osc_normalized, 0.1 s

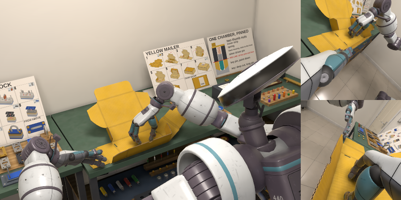R 772 57 903, 0 1 -100, 19 98 1, 38, tips 21 29 153, 30 87 155, 6 88 154. L 595 365 939, -70 -46 -54, -68 65 33, 36, tips 73 -128 91, 38 -177 119, 6 -191 124. Base. Camera -561 690 1849, 80 -40 -45, -47 -88 -5

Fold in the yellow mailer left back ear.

[-0.002, 0.001, -0.013, 0.000, 0.000, 0.000, 0.35, 0.000, 0.000, 0.000, 0.000, 0.000, 0.000, 0.000, 0.000, 0.000, -0.058, -0.020, 0.014, -0.002, -0.017, -0.015, 0.40, 0.000, 0.000, 0.000, 0.000, 0.000, 0.000, 0.000, 0.000, 0.000, 0.000, 0.000, 0.000]
